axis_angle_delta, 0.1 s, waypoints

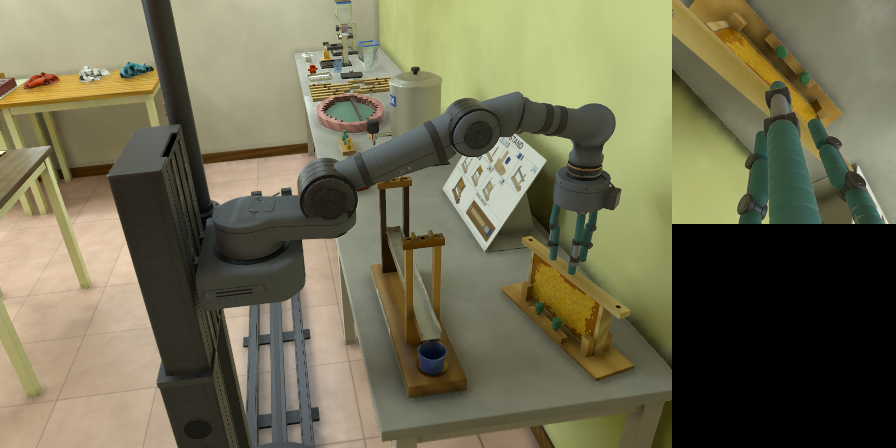R 723 -14 186, 0 0 -100, -98 -22 0, 53. Base. Camera 165 -961 865, 6 87 -49, 99 -11 -7

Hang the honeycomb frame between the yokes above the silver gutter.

position: 0.2 0.0 -2.0; rotation: 0.27 -0.13 0.95 0.5
base: 0.0 0.0 0.0
